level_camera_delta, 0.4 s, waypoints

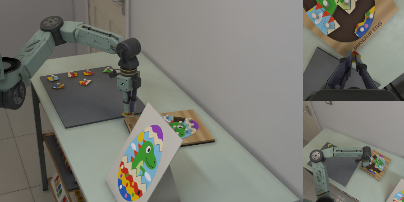R -72 861 1551, -1 100 0, -51 0 -86, 9. Base. Camera 1766, 1 47 88, 100 -2 0

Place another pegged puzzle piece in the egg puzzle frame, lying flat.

R572503446500483499491
